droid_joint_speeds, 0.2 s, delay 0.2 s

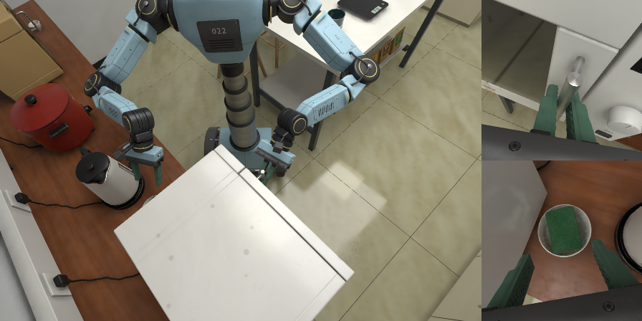R joints 62 40 -59 102 -138 92 62, 563 -233 198, 52 -12 -85, -22 -97 0, 70. L joints 54 48 -63 109 -137 45 30, 560 144 184, 69 -45 -57, -54 -84 0, 12. Torso joints 351. Camera 880 179 969, -44 -12 -89, -6 99 -11

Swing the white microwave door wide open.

[0.00, 0.00, 0.00, 0.01, 0.00, 0.01, 0.01, 0.37, -0.03, 0.12, 0.02, 0.07, 0.05, -0.05, -0.03, 1.00, 0.000]
